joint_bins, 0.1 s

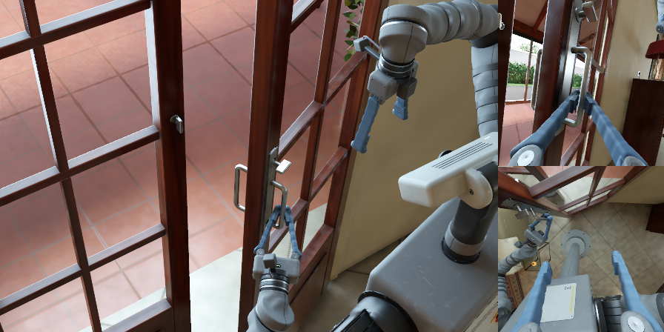R joints 128 40 -75 115 -99 141 -147, 307 -148 1291, 0 0 -100, 0 -100 0, 124. L joints 17 45 -59 130 -78 -20 -58, 429 -14 1028, 59 -76 25, -79 -62 0, 2. Camera -227 847 2353, 45 -50 -74, -72 -70 4

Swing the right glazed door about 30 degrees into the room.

128 128 128 128 128 128 128 255 126 129 126 131 122 130 132 1
